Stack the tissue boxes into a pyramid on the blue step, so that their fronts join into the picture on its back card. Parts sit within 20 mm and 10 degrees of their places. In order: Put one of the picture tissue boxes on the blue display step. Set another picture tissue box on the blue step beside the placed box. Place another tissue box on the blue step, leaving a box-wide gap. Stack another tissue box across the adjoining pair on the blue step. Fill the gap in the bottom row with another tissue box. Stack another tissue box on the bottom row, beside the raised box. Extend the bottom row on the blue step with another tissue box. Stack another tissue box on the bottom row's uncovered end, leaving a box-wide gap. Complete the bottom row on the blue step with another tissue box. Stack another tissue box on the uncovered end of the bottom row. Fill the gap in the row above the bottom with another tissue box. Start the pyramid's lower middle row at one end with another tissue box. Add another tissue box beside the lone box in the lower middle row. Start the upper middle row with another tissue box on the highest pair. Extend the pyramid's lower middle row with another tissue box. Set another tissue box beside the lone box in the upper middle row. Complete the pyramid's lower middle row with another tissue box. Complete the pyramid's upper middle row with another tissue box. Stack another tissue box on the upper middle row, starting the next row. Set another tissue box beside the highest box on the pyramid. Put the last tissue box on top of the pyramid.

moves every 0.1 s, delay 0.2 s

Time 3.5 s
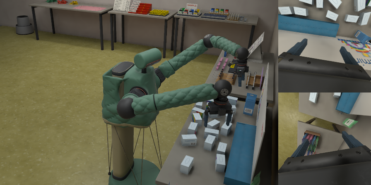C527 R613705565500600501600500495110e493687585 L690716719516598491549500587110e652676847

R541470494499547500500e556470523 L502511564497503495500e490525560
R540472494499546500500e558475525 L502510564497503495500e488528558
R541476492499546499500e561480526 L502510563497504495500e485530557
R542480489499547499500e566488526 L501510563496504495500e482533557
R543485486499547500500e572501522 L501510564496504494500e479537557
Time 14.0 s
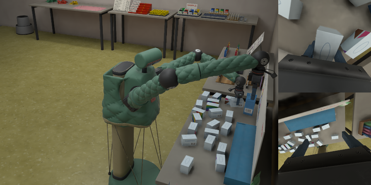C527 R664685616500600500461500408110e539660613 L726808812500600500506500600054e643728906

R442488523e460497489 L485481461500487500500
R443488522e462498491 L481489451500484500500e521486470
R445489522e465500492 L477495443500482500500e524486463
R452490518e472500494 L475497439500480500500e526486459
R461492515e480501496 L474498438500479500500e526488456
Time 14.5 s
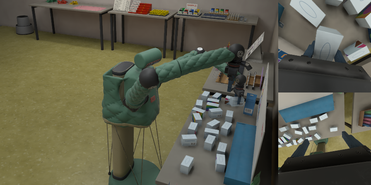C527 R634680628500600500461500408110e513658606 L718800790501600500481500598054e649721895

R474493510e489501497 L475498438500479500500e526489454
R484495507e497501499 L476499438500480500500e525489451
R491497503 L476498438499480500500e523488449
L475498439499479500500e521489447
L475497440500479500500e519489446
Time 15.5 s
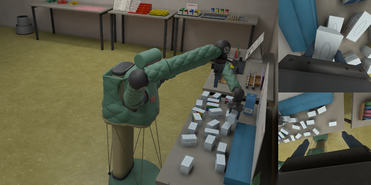C527 R622677633500600500461500408110e503658605 L692799725500600501419500558054e668708844

L500502457499488500500e508505451
L509505467499491500500
L515507478499495500500
L519507486499498499500
L517505492
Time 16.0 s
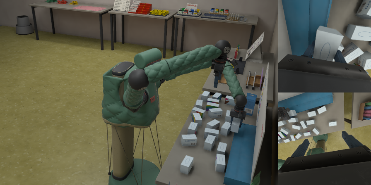C527 R622678633500600500461500408110e503658605 L694803703499600501408499540054e671708823

L511503496
L505500499500500500500
hold
L500498501
hold
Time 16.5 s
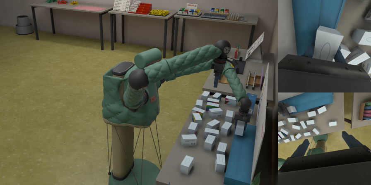C527 R621678633500600500461500408110e503658605 L698804701500600501408500540054e672711819

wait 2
R500498503 L500499502
R501498504 L500499503
R501498504
L500498502
hold
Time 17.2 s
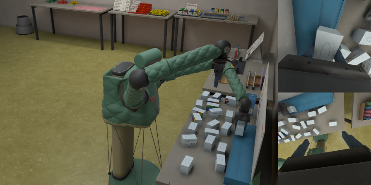C527 R622677634500600500461500408110e503658605 L698804701500600501408500540054e672711820

hold
L499499501
L501503501
L502507500
L502512500
L500514500e503511490
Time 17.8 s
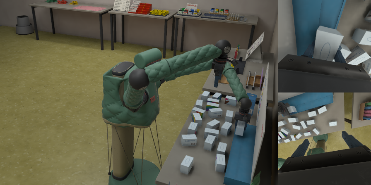C527 R622677634500600500461500408110e503658605 L699806701500600501408500540054e672712819

L499512501e502508491
L499506501e502508493
L499502502
hold
hold
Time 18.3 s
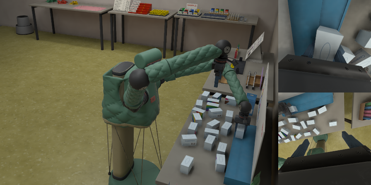C527 R622677634500600500461500408110e503658605 L699812700500600501408500540054e673714818

hold
L500500501
L500501501
L499502501
L499503501
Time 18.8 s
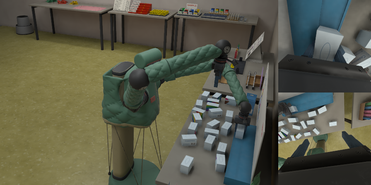C527 R622677634500600500461500408110e503658605 L699812701500600501408500540054e673715818

L499498501
hold
hold
hold
hold
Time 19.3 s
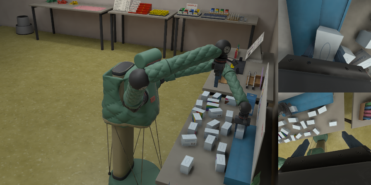C527 R622678634500600500461500408110e503658605 L699812700500600501408500540054e673715818

hold
L499498501500499500525
hold
hold
hold
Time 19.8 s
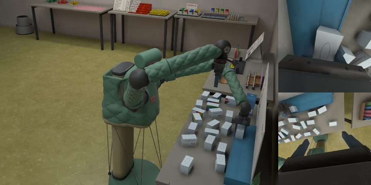C527 R622677634500600500461500408110e503658605 L699812700500600501408500539071e673715817

hold
hold
R500503505500500500462 L499493501
R501509508 L499486501
R503518513 L500476502
R505527518500499500500 L499468505499499500500
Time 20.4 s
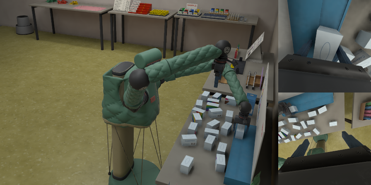C527 R623680635500600500461500408091e504659605 L699810700500600501408500539079e673714818

R508536524e520512492 L499464512499495500500
R510544530500499500500e526518489 L499464521500490500500
R511549532500499500500e528516491 L499472533500483500500e493485523
R511551533500499500500e527510496 L498482543500478500500e493487533
R511552534500499500500e528507500 L498493554500473500500e492493541
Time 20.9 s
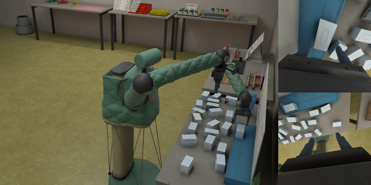C527 R627700647499600500462500407072e511664601 L699794708500600500403500525079e670705828

R510551534500498499500e529507502 L497501561500469500500e491498546
R511552533e532507502 L497506565500467500500e489501550
R511551532500499500500e535506504 L497505564500467500500e487502549
R511552531500499500500e538507506 L497506564501468501500e487511551
R511553531e540508507 L497506565501467501500e487524556
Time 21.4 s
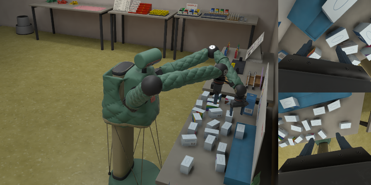C527 R634728664500600500464500407072e523666602 L698794739501600500404500470079e663701856

R511551532501499500500e541508509 L497507564500467500500e484524554
R510552532501498500500e543509511 L497507564500467500500e481531556
R510553532 L496506565501467500500e478530554
R510552531500499499500 L496506565501467500500
R510551530500499499500 L496505562500467500500e473529547
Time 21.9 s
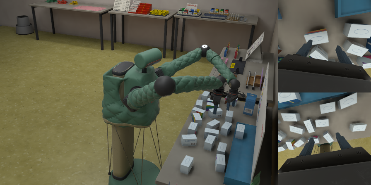C527 R640758681499600500467500406072e542669607 L698798774500600500439500421079e651714889

R510552530 L496505562500467500500e471532545
R510552530500499500500 L497506563501467500500
R510552530500498500500 L497506564501467500500
R510549529 L497506562501467500500
R509547527501499499500e544521523 L496505562500467500500
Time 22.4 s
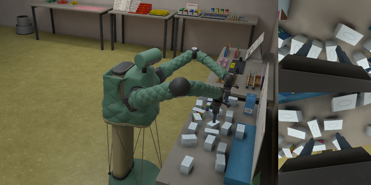C527 R647786698499600500469499405072e566677616 L697802808500600500496500400079e632730916

R508541524 L496505564500467500500
R506532519 L496505564501467500500
R504521513500499499500 L496505561501468500500
R502513507 L496505557501470500500
R500506503 L497503550501474500500
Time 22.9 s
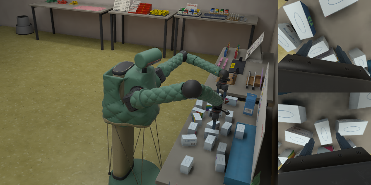C527 R651806709500600500470500405072e582684625 L696806841500600500553500415079e610745934

L497502540501479500500
L498501526500486500500
L498501517500491500500
L499500507500496500500
L499499502
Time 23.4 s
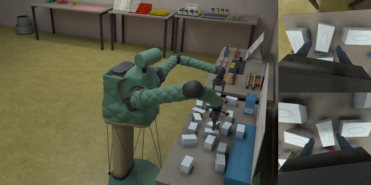C527 R651808710500600500470500404072e584685626 L695808861500600500579500439079e597753941

hold
L499498499501500500500
hold
hold
hold
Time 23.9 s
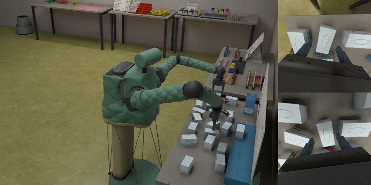C527 R651808710500600500470500404072e584685626 L695808861500600501580501440079e597753941

hold
R498499498 L498497499
R498499497 L498497498
hold
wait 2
R499505499
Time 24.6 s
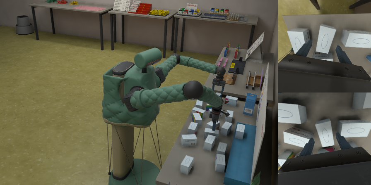C527 R651808709500600500470500404072e583685625 L695808861500600501580501439079e597753941

R499513498
R499522497
R499527498500501500500
R498528499
R498526499500500500500e515525501
R498519499e511526495
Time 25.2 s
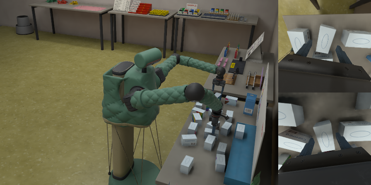C527 R651818709500600500470500405072e588692626 L695808861500600501580501439079e597753941

R499511499e508524494
R499504499e506516497
hold
R499499500
hold
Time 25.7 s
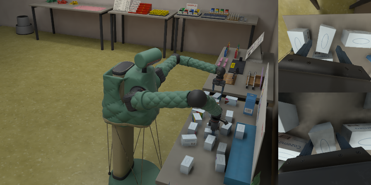C527 R651826709500600500470500405072e590699623 L695808861500600501580501439079e597753941

hold
hold
R499498499500500500480
hold
hold
hold
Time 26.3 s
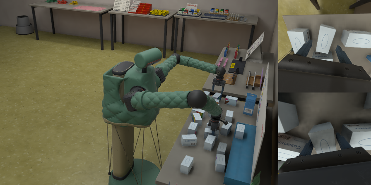C527 R651826709500600500470500405072e590699623 L695808861500600501580501439079e597753941

hold
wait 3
R498495500
R498490500
R499482500
R499474500
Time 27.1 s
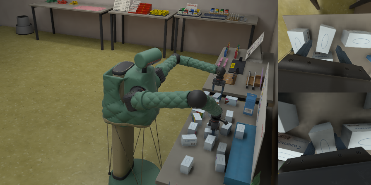C527 R651825709500600500470500405054e589698623 L695808861500600501580501439079e597753941

R499465500
R500461501500499500500
R503462505500494500500e496488504
R508467512500487500500e504493509
R514476521500478500500e515503515
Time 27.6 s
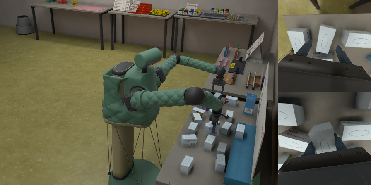C527 R652809709500600500471500404054e584691622 L695808861500600501580501439079e597753941

R520484529500471500500e524511520
R527493536500463500500e532520526
R532497540500456500500e537526531
R536499539500453500500e538530532
R540498535500453500500e536531533
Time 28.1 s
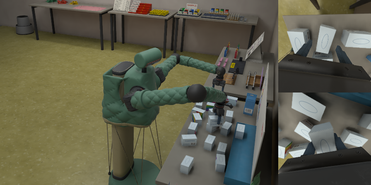C527 R663801724499600500522500403054e595695632 L695808861500600501580501439079e597753941

R543498527501457500500e532531531
R544499518501463500500
R545499508500470499500
R544501500500478499500
R542502492500488499500
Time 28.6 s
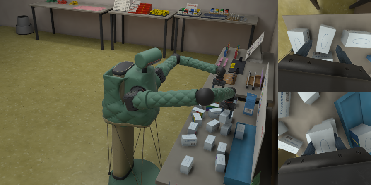C527 R686800738499600499584501446054e609709646 L695808861500600501580501439079e597753941

R539504487500494499500
R534503485
R526503487
R519501490e509511514
R512501493
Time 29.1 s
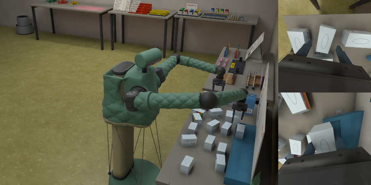C527 R707803734499600499592501461054e615717652 L695808861500600501580501439079e597753941

R506499496
hold
hold
hold
R498501495 L498505498
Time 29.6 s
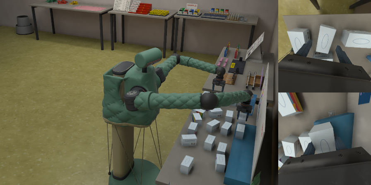C527 R712804732500600499592500461054e616718653 L695808861500600501580501439079e597753941

R497505491 L498512498
R498509491 L499520498
R498511494 L499525499
R499511497 L499527500499500499500
R499510499 L498525500
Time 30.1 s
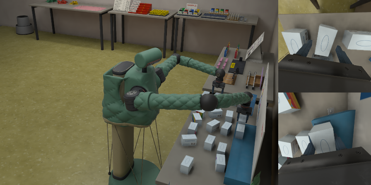C527 R711808729500600499592500461054e615720651 L695817860499600501580501439079e597753941

R498507500 L498518500
R498504500 L498511499
L498504499
R499499499
L499498500
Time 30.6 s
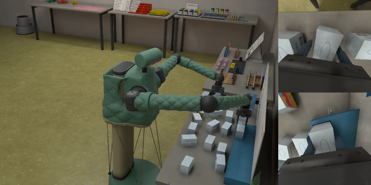C527 R711812729500600499592500461054e616723651 L695826860500600500580500440079e597753941

hold
hold
hold
R498498499500500500525 L499498499500500500473
hold
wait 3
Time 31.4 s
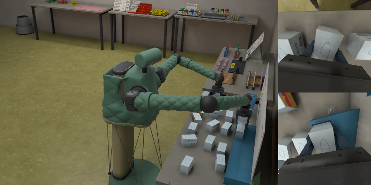C527 R711812728500600499592500461079e616723651 L695826860500600500580500440054e598753941

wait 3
R499493500
R499486500
R498477500
R497470501
R492466505500497500500 L498497500
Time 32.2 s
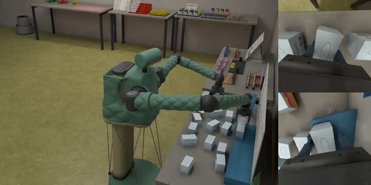C527 R711807729500600499592500461079e615720651 L695826860500600500580500440054e598753941

R485466510500493500500e498486505 L498496500
R477474517500489500500e498487505 L499492499
R471482522500486500500e499492504 L499486499
R463494529501482500500e501498504 L499478499
R456503534501479500500 L499471499500501500500
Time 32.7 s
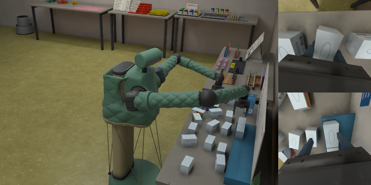C527 R703793736500600499597500475079e612711650 L695824861500600500580500440054e597753941

R452508537500477500500 L498464497
R452510538500477500500 L498461494500502500500
R451511538500476501500 L497462485500506500500
R452511537500477501500e509507515 L496469476501510500500
R451510538501476500500e509505517 L494477463501515500500
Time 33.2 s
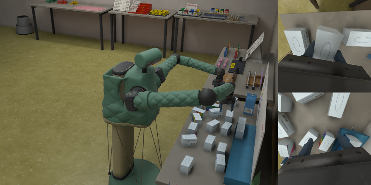C527 R679797755500600499599500516079e612711651 L694807858500600499577499436054e598752940

R452509538501476500500 L492484452500519500500
R452510537500477501500 L490491443500522500500e536478479
R452510538500477500500 L489495437500525500500e542473474
R453510537500478500500 L490496434500527500500
R456509534500479501500 L489498432500527501500
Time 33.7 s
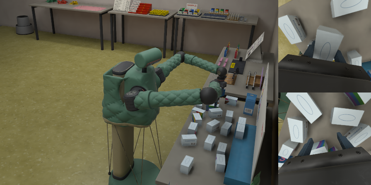C527 R654803775501600500583500556079e616712660 L691800832500600500549500413054e613742932

R464507528501483501500 L489499433499527500500
R470506523501486500500e508507520 L488498432499527500500e547476458
R478504516500490500500 L488498432499527500500e546475453
R486501509500494500500 L489497433499527500500
R492500504 L489498433499527500500
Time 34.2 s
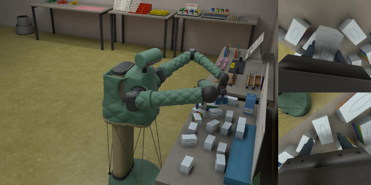C527 R637808790500600500563500578079e620713671 L685800796500600500501500400054e637728911

R497498501500499500500 L489498433500527500500e541485445
L489498434500527500500e538485442
L489497432499527500500e536488438
R499499499 L489498433499526500500e532493439
L489498433499527500500e530497436
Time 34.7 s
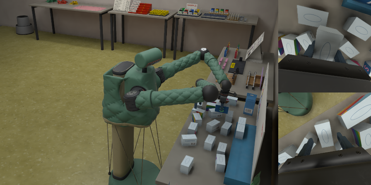C527 R635808791500600500561500580079e621714672 L679800761500600501453500412054e657719882

L489498432499528500500e527498435
L489498432499527500500e523498434
L489498433499527499500
L488498433500527499500
L489498433500527500500
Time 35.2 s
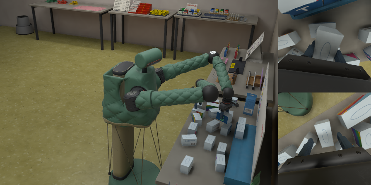C527 R635808791500600500561500580079e621714672 L674800725500600500416500446054e670715848

L489498433499527500500e510507433
L489498433499527500500
L489497434499527499500
L489498434500527499500
L490499435500526500500e497511435
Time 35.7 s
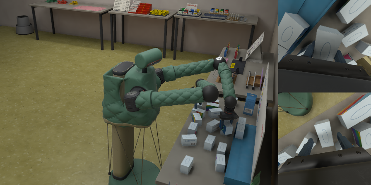C527 R635808791500600500561500579079e621714673 L668799690500600500400500493054e674717813

L495500438499524500500e491498436
L501501444499521499500e486489440
L508503455499515499500e484487448
L515505464499511500500e487496457
L521505475499507500500e490500466
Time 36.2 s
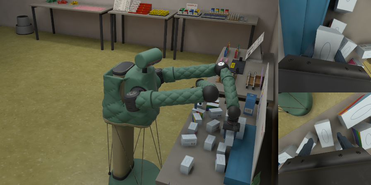C527 R635808791500600500561500580079e621714673 L667801659500600501406499533054e668714781

L521506485e493503476
L518504492e494501482
L512502495500500499500e495501487
hold
hold
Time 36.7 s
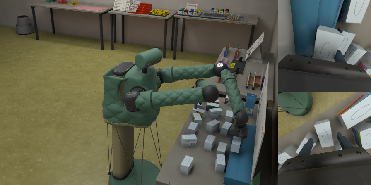C527 R636808791500600500561500579079e621714673 L677804650499600500408499539054e663710771

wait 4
L499499500
hold
hold
hold
R499505500 L500502499
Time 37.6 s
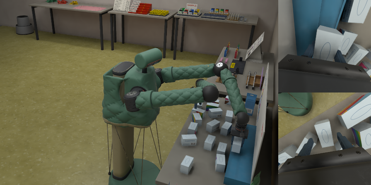C527 R635808791500600500561500579079e621714673 L677804650500600500408500539054e663710770

R499513500500499500500 L501505498
R498522500 L501509498
R498526500 L500511499
R498527500 L499511500
R498526500 L499510500
R499519500 L499507500
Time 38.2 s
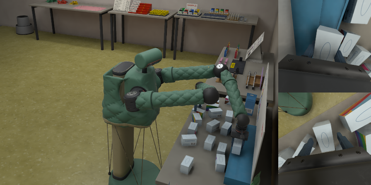C527 R635818791500600500560500580079e623721675 L678809650500600500408500539054e664713769

R499512499 L499505500
R499504499
R498500500
hold
hold
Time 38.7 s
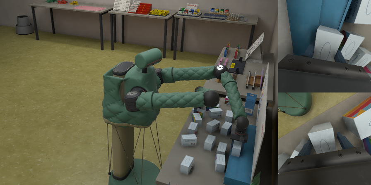C527 R635826791500600500560500580079e624725676 L678813650500600500408500539054e664715769

R499498499501500500474 L499499499500500499525
hold
L498499500500500500500
R499499500
L499499500
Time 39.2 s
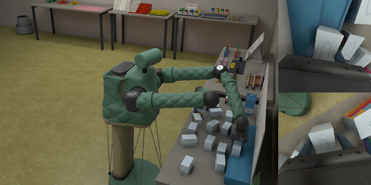C527 R635826791500600501560500580055e624725675 L678813650500600500408500539079e664715769

hold
hold
hold
L499493500
L499486500
L499475500
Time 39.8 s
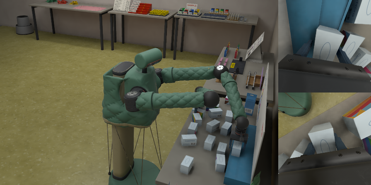C527 R635826791500600501560500580054e624725675 L678812650500600500408500539079e664714769

L498468502500501500500
L499462509500503500500e499486509
L501463519500505500500
L502468531500508500500
L503477540500511500500
